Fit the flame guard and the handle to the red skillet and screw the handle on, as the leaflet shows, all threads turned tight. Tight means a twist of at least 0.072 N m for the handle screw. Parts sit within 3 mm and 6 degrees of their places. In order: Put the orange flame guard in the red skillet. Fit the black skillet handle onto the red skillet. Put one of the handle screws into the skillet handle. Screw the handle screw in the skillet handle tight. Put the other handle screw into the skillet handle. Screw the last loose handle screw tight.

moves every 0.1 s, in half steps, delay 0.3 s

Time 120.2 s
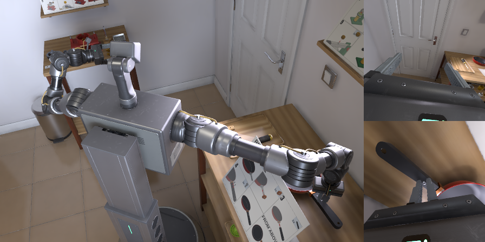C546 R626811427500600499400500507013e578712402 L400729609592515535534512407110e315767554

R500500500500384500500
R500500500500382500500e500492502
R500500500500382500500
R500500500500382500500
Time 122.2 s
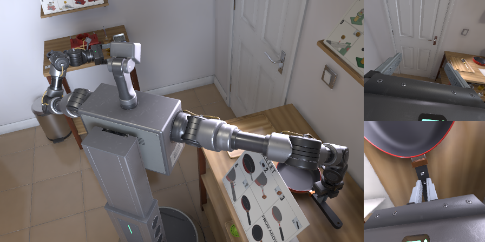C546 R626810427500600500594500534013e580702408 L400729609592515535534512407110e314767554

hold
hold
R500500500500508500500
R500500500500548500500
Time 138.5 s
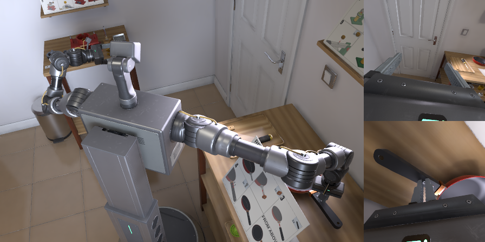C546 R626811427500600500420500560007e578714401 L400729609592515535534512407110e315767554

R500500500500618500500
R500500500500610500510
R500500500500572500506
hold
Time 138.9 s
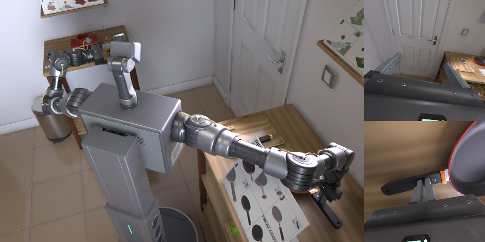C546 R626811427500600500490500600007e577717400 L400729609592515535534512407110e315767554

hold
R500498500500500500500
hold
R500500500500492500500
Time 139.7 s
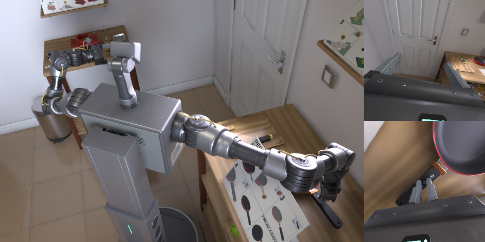C546 R626811427499600500510500599013e577717400 L400729609592515535534512407110e315767554

R500500500500382500500
R500500500500382500500
R500500500500382500500
R500498500500382500500
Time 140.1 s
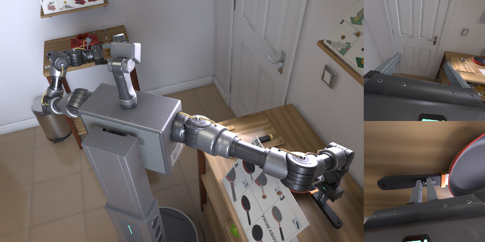C546 R626811427500600500435500576013e577715401 L400729609592515535534512407110e314767555

R500498500500382500500e500494500
R500500500500382500500
R500500500500382500500
R500500498500382500500
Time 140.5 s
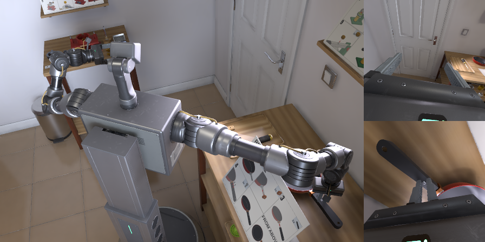C546 R626811427500600499400500502013e578713402 L400729609592515535534512407110e314767554

R500500500500384500500
R500500500500382500500
R500500502500382500500
R500500500500382500500e501490504
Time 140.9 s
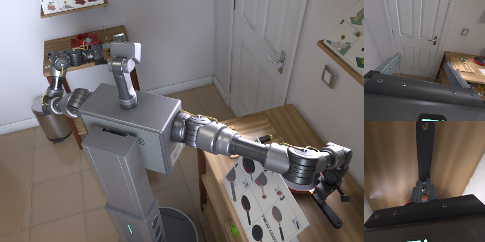C546 R626811427500600499431500427013e578710403 L400729609592515535534512407110e314767554

R500500500500382500500
R500498500500382502500
R500500500500384502500
R500500500500384500500e501492504
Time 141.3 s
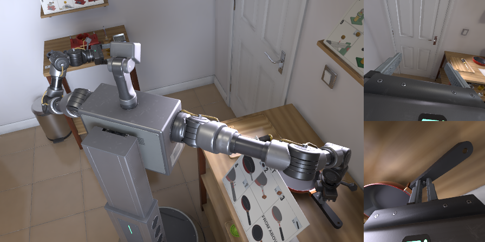C546 R626811427500600500508500400013e579708404 L400729609592515535534512407110e314767555

R500500500502382500500
R500498500502382500500
R500500500500382500500
R500500500500382500500
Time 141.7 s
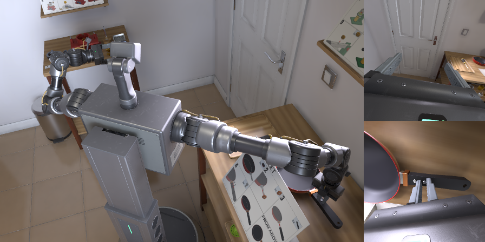C546 R626811427500600500579500439013e579706406 L400729609592515535534512407110e314767555

R500500500500382500500
R500500500500390500500e501490506
R500500500500428500500
hold
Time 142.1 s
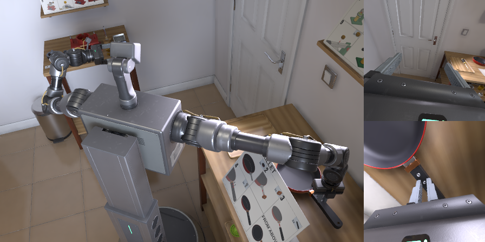C546 R626811427500600500598500518013e580702408 L400729609592515535534512407110e314767555

hold
hold
hold
R500498502500500500487
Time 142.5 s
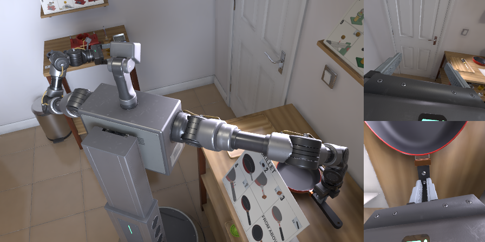C546 R626811427500600500588500548013e580702409 L400729609592515535534512407110e314767554

hold
R500500500
hold
R500500500500508500500
R500500500500546500500
R500500500500586500500
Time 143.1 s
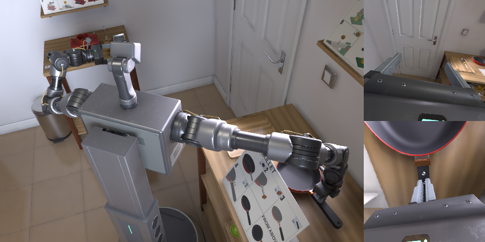C546 R626811427500600500588500548007e580702409 L400729609592515535534512407110e314767554

R500500500500608500500
R500500500500614500500
R500500500500616500500e495516487
R500500498500614500500
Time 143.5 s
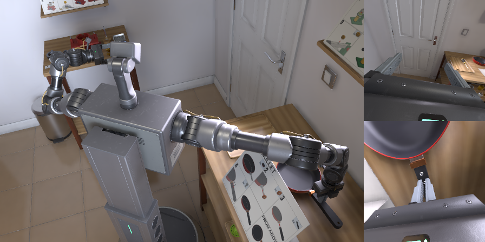C546 R626811427500600500600500510007e580703408 L400729609592515535534512407110e314767554

R498500500500616500500
R498500499500616500500
R498500500498614500500
R500500500498614500500
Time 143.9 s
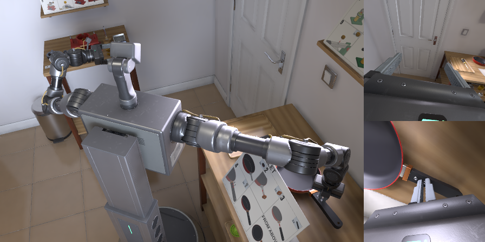C546 R626811427500600500575500434007e579706405 L400729609592515535534512407110e314767555

R500500500500614500500e498518492
R500500500500614498500
R500500500500614498500
R500500500500616500500
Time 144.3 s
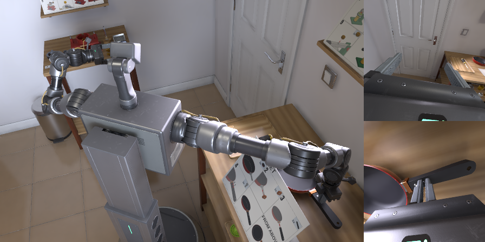C546 R626811427499600500503500400007e579708404 L400729609592515535534512407110e314767555

R500500500500614500500
R500500500500614500500
R498500500500616500500e496514491
R498500500500616500500
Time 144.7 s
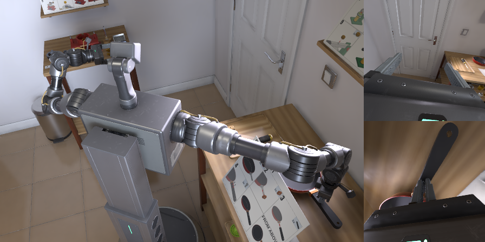C546 R626811427500600500430500429007e578711403 L400729609592515535534512407110e314767554

R500500500500614500500
R500500500500616500500
R500500500500616500500
R500500500500616500500e496516491
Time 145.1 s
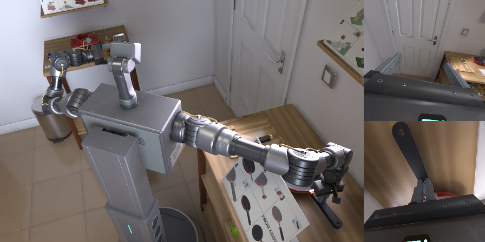C546 R626811427500600499400500503007e578713402 L400729609592515535534512407110e314767555

R500500500500614500500
R500500500500614500500
R500500500500616500500
R500500500500614498500
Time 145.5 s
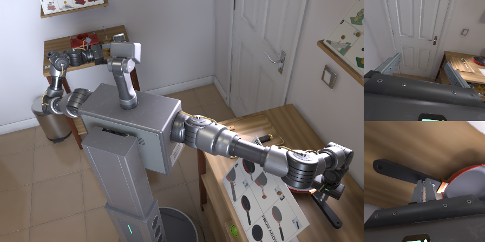C546 R626811427500600499433500574007e577716401 L400729609592515535534512407110e314767555

R500500498500614498500
R500500498500608500500e496516493 Le502500500
R500500498500570500500
R500500500500528500500
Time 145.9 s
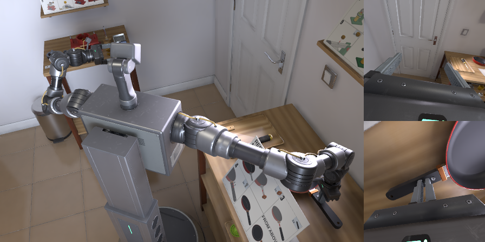C546 R626811427500600499508501600007e577717400 L400729609592515535534512407110e314767555

hold
hold
R500500500500500500510
R500500500500500500505
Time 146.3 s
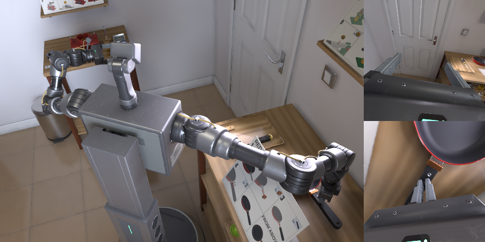C546 R626811427500600500548501588007e577719400 L400729609592515535534512407110e315767555

hold
hold
hold
hold
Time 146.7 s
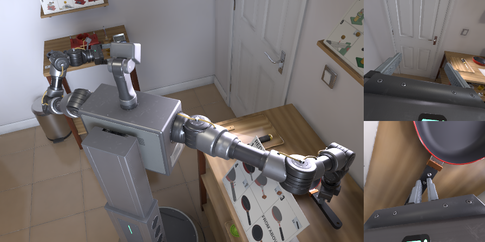C546 R626811427500600499548501588016e577719400 L400729609592515535534512407110e315767555

R500500500500492500500
R500500500500456500500
R500500500500414500500
R500500500500390500500
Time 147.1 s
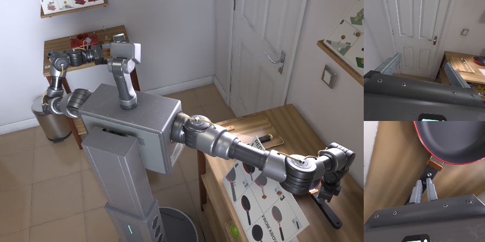C546 R626811427500600499546501589012e577719400 L400729609592515535534512407110e315767555

R500500500500386500500
R500500500500386500500e502492500
R500500500500384500500
R500500500500384502500
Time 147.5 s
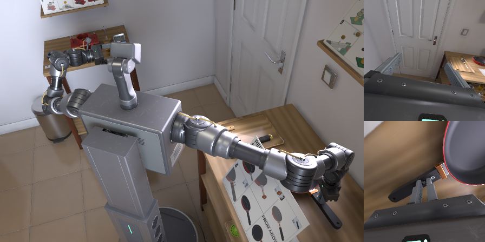C546 R626811427500600499480501598012e577716400 L400729609592515535534512407110e315767555

R500500500500384502500
R500498502500386500500
R500498500500386500500e500492502
R500500500500386500500
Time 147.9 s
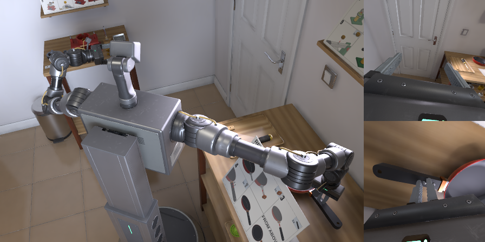C546 R626811427499600500414500551012e578714401 L400729609592515535534512407110e315767554

R500500498500386500500
R500500500500384500500
R500500500502386500500
R500500500500386500500
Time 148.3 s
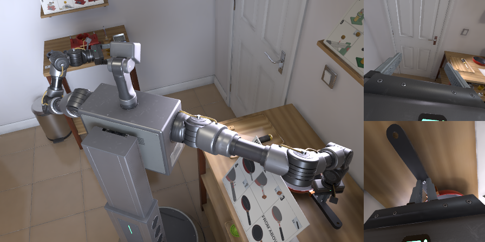C546 R626811427500600499404499473012e578712402 L400729609592515535534512407110e315767555

R500498500500386500500e500494502
R500500502500384500500
R500500502500384500500
R500500500500384500500
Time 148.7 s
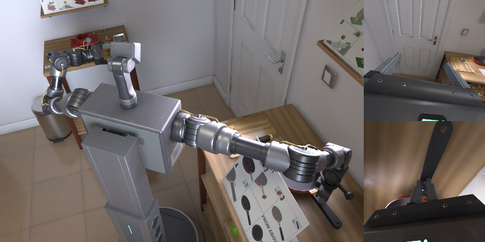C546 R626811427500600499453499412012e579710403 L400729609592515535534512407110e315767555

R500500500500386500500
R500498498500386500500
R500498500500386500500e501492504
R500500500500384502500
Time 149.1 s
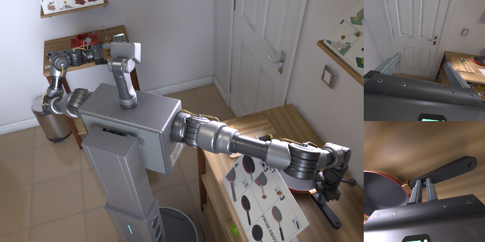C546 R626811427500600499533499406012e579707405 L400729609592515535534512407110e315767555

R500500502500386502500
R500500500500386500500
R500500500502386500500
R500500500500384500500
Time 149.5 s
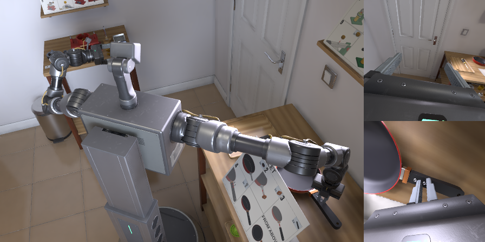C546 R626811427499600499591500459012e580705407 L400729609592515535534512407110e315767555

R500500500500392500500e501490506
R500500500500430500500
hold
hold
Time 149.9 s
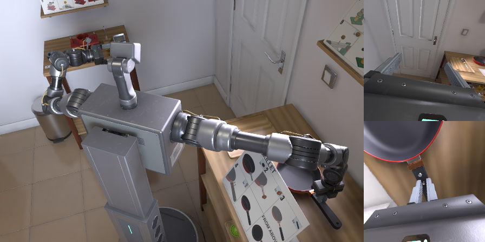C546 R626811427500600499593500537012e580702409 L400729609592515535534512407110e315767555

hold
hold
R500500498500500500488
hold
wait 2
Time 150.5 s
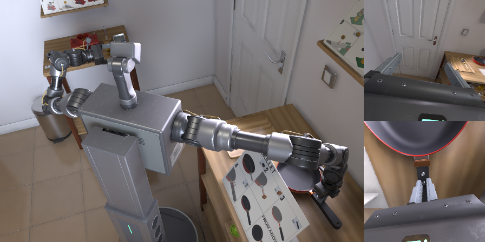C546 R626811427500600500588500548012e580702409 L400729609592515535534512407110e315767555

R500500500500508500500
R500500500500544500500
R500500500500582500500
R500500500500604500500
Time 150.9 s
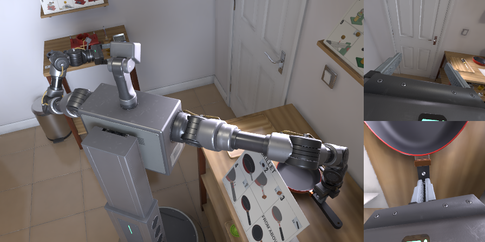C546 R626811427500600500589500546007e580702408 L400729609592515535534512407110e315767555

R500500500500610500500
R500500500500610500500e495514487
R498500500500610500500
R498500500500608500500
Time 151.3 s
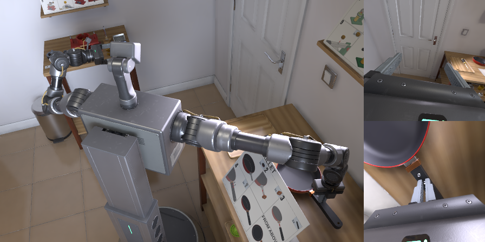C546 R626811427500600500598500482007e580704407 L400729609592515535534512407110e315767555

R498500500500610500500
R498500500500610500500
R500498500500610500500e495514489
R500498500500610500500
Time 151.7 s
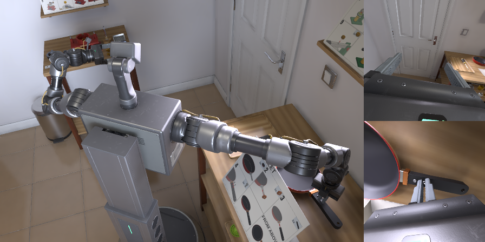C546 R626811427500600500557500418007e579706405 L400729609592515535534512407110e315767555

R500498500500610500500
R500498500500610500500
R500498500500610500500
R500498500500610500500
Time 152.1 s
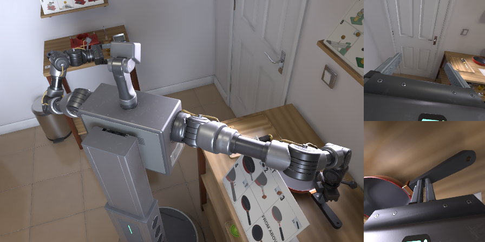C546 R626811427500600500483500401007e579709404 L400729609592515535534512407110e315767555

R498498500500610500500e496516491
R498498500500610500500
R498498500500610500500
R500498500500610500500
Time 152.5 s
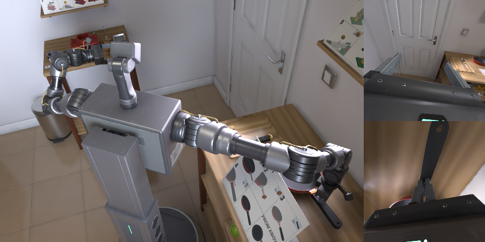C546 R626811427500600500419500442007e578711402 L400729609592515535534512407110e315767555

R500498500500610500500
R500498500500610500500
R500498500500610500500
R500498500500610500500e496516493
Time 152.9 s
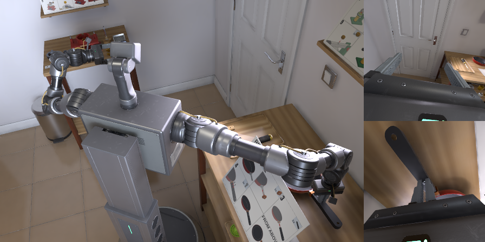C546 R626811427500600500401500516007e578713401 L400729609592515535534512407110e315767555

R500498500500610500500
R500498500500610500500
R500498500500610500500
R498498500500612500500
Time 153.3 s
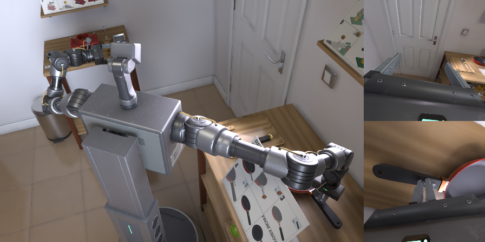C546 R626811427500600500441500581007e577716400 L400729609592515535534512407110e314767555

R498500499500604500500
R500498500500568500500
R500498500
hold
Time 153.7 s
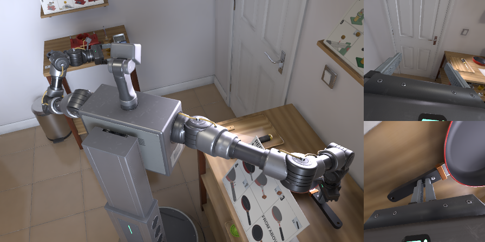C546 R626811427500600500514500599007e577718400 L400729609592515535534512407110e314767555

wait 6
R498498500500500500510
R498498500500500500505
hold
hold
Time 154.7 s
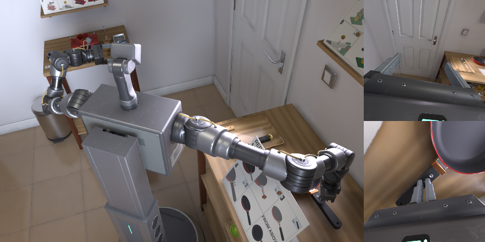C546 R626811427500600500525500597007e577718400 L400729609592515535534512407110e314767555

R500488500500500498500
R498470500500500498503
R492450502499496494517e486474483
R484434502497492488500e475458471
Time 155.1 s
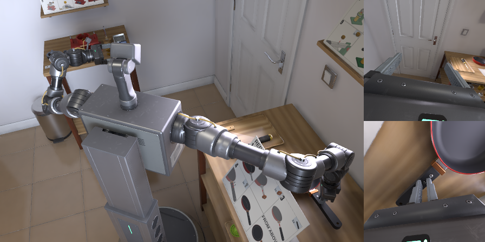C546 R626810427500600500525500597012e577718399 L400729609592515535534512407110e314767555

R474426502494486483530e465440465
R466422506493484479500e458438463
R465424508492482475515e454438464
R465426508492480475500e453438468
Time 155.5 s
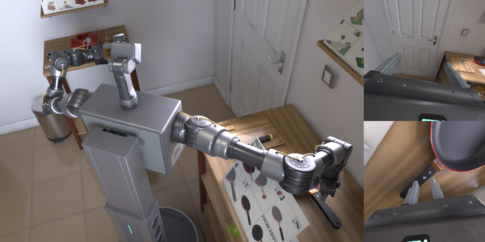C546 R623798427508600498520501598044e572710394 L400729609592515535534512407110e314767555

R468434505493482477500e458442477
R472446504494486483500e466446487
R481464505495490489500e476458493
R492484502
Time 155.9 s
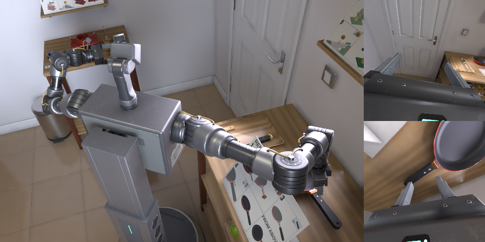C546 R616783428526597494507504600059e563697387 L400729609592515535534512407110e314767555

hold
R502502500500500500500
hold
hold
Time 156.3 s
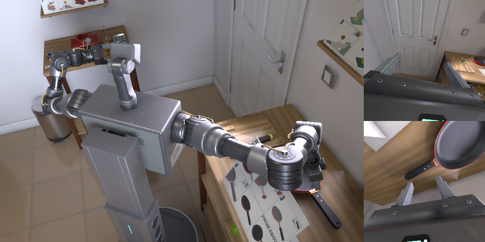C546 R613778429531595494503506600059e560692386 L400729609592515535534512407110e314767555

hold
hold
hold
hold
